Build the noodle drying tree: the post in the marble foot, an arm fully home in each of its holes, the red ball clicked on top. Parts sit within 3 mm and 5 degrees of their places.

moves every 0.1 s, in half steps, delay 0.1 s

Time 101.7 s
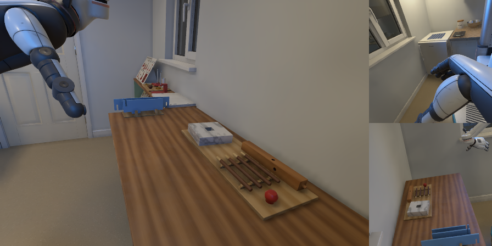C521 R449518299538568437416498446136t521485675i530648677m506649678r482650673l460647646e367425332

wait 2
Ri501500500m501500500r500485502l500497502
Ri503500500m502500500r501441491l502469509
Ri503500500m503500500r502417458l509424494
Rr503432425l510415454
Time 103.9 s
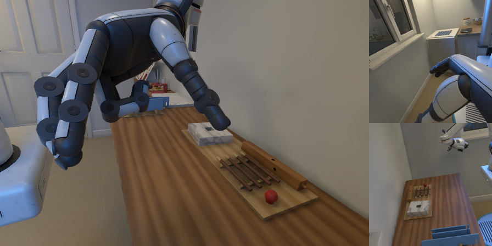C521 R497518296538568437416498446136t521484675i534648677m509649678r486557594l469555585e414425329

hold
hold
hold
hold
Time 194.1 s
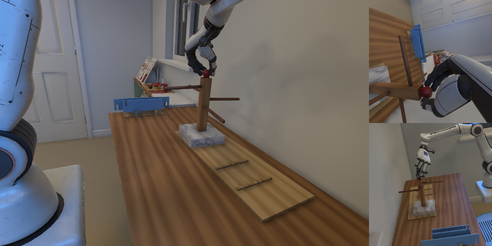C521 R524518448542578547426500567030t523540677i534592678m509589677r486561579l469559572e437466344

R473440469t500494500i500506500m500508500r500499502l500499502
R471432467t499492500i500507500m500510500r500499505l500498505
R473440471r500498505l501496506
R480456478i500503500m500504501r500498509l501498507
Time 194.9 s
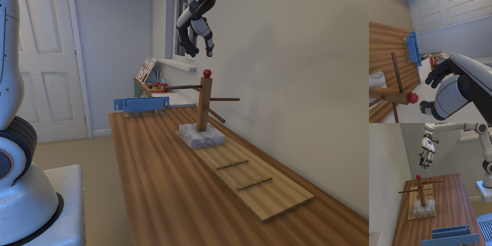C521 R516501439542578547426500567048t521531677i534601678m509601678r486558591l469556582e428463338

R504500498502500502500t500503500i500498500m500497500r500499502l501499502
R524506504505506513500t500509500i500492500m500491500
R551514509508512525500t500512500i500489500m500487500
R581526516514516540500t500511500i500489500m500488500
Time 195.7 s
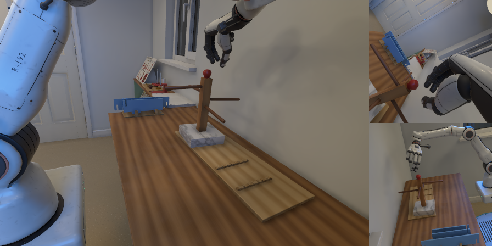C521 R537510444516584552444464575021t522544677i534588678m509586678r486557593l470555584e455474347

R552608507512508556500t500502499i499499499m500499499
R533608507509504549500t500508498i499496499m500496498r500500497l500501498
R521596510508502541500t500499500i500501500m500501500r500500501l500500501
R506568517506500525500t500503500i500499500m500499500r500500499l501500500
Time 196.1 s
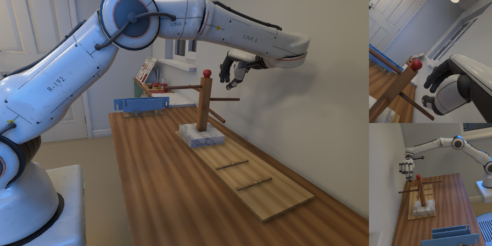C521 R547532447485580558469441574015t522548675i533585677m509584677r486557593l470556584e475491352

R496544522t501506498i500497499m499497499r500501496l501501497
R490518515t501511497i499495499m499495498r500500496l501501496
Rt499496501i500502501m500503501r500499502l500500502
Rt499492503r500500503l500500503
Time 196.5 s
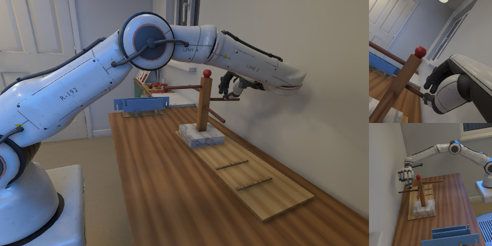C521 R547543451476577560475436573005t523555674i533582676m508581676r486558590l470557581e480498354

Ri501503501r500500503l500500503
R500500500l500499501
R497510506r500500501
R493522513
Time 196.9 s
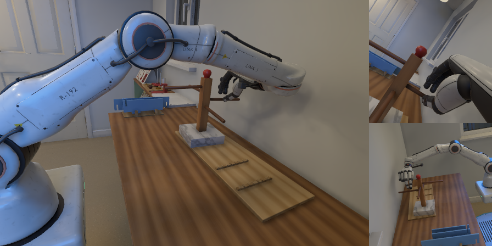C521 R547543451476577560475436573017t521547677i534585678m509585678r486557593l470556584e480498354

R490526517
R492520515
R495508508
hold
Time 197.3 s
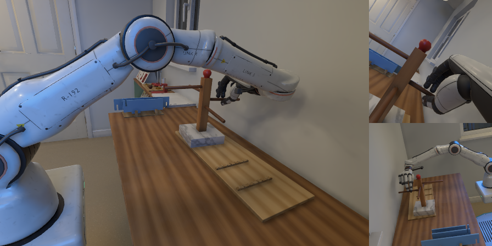C521 R546548455476577560475436573017t521547677i534585678m509585678r486557594l469555585e481499356

hold
R498498498
Rt500503500i500498500m500498500
Rt500505500i500496500m500496500
Rt500505500i500496500m500495500
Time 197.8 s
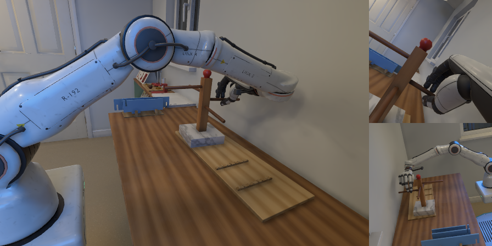C521 R546548455476577560475436573016t522548677i534585678m509585678r486557594l469555585e480499356

Rt500505500i500495500m500495500
Rt500502499i500499500m500500499
Rt500506498i499498499m500499499r500500498l501501498
Rt501510497i499497498m500497498r500500496l501501496
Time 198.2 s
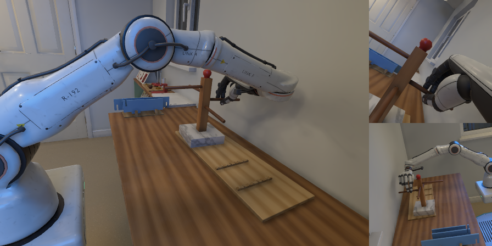C521 R546548455476577560475436573010t522550677i534582679m509582678r486557594l469555585e480499356

Rt501509497r500500496
Ri499495498m500495498r500500496l501501496
Ri499495499r500500496l501501496
Rr500500496
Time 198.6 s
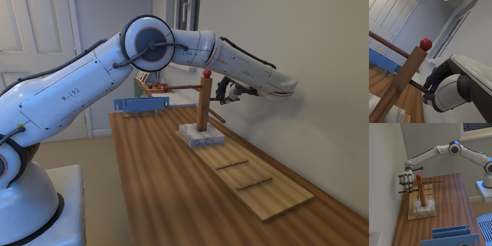C521 R546548455476577560475436573009t522552676i534582678m509582678r486557588l470557580e480499356

Rm499496499r500501496l500501497
R498496500500500498500r500501496l500501497
R498494500502500496500
R496494498502500496500r499501497l500501497
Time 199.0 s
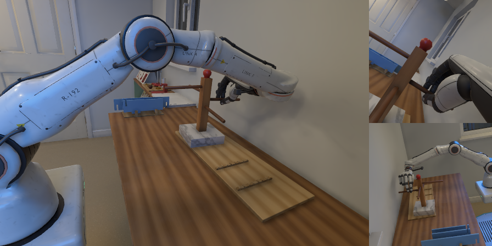C521 R546548455477577560475436573009t522551676i534582678m509581678r486558584l470558576e480499356

R496496498
R496498498r499502498l500501498
R496500498500502502500
R498500496
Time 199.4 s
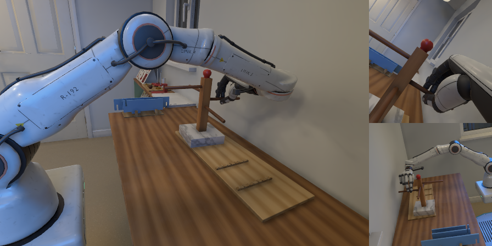C521 R545548455478577560474436572009t521551676i534581678m509581678r486559581l469559573e480498356

Rr500502499
hold
hold
Rt500505499i500498499m500498499
R498500500t500501500i500499500m500499500r500499500
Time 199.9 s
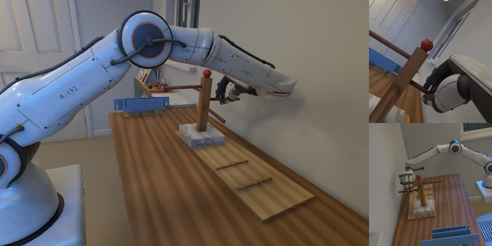C521 R545548455478576560475436572009t521551676i534581678m509581678r486561580l469559572e479497356

Rt500499500i500501500m500501500
R498494496t500499500i500502500m500502500
R504480484t500498500i500503500m500503500
R507466473t500498500i500503500m500503500
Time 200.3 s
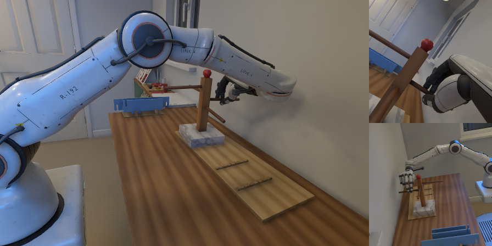C521 R545548455478576560475436572012t521550677i534583678m509583678r486560580l469559572e479497356

R512454463t500497500i500503500m500503500r500499502l500499502
R514446459r500499505l500498505
R512454463r500499505l500498504
R507468473i500501500m500501500r500498509l501498507
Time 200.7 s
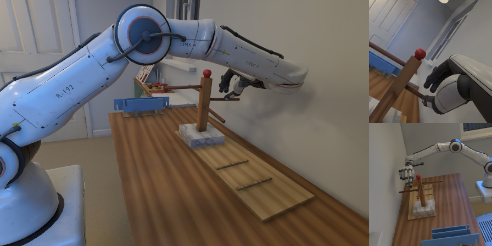C521 R548539447478576561475436572018t521547677i534586678m509586678r486559582l469558575e479495352

R503482486l501500505
Rr500499507l500500504
Rt500499500r500500503l500500502
Rr500500502l501500502
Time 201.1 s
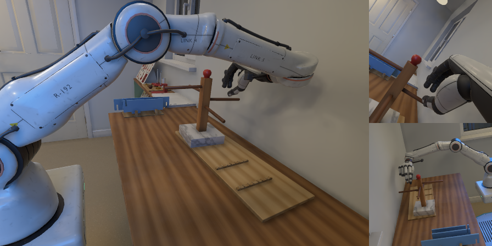C521 R549535444478577560475436572019t521546677i534587678m509587678r486557592l469557581e479495351

Rl501500502
Rl501499501
Rl500499501
hold
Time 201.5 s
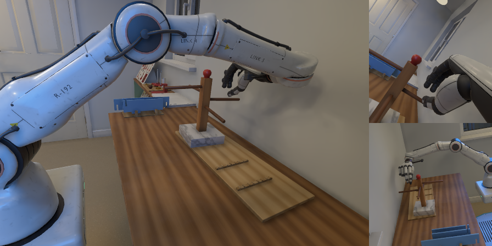C521 R549535444478577560475436572020t521546677i534587678m509587678r486557594l470556584e479495351

hold
hold
hold
hold
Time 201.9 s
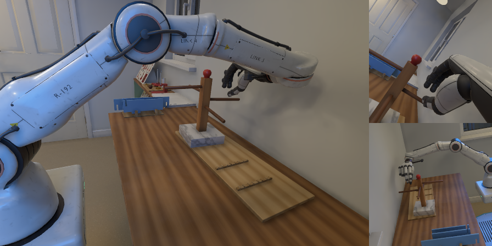C521 R549535444478577560475436572020t521546677i534587678m509587678r486557594l469556584e479495351

done
